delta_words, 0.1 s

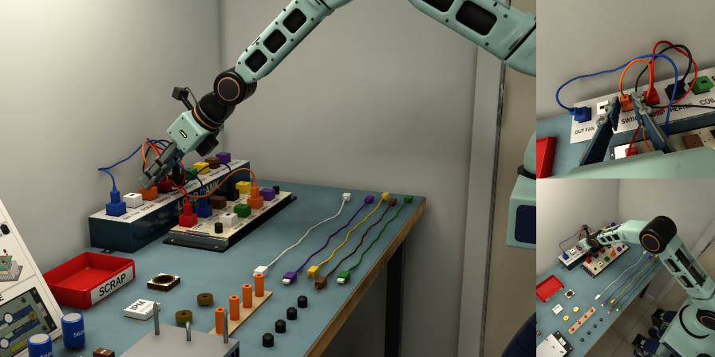R -244 366 1358, -64 71 30, 41 -1 91, 26. Base. Camera 479, 0 27 96, 100 1 0

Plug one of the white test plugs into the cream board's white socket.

R right 9 up 17 near 4 tipaway 0
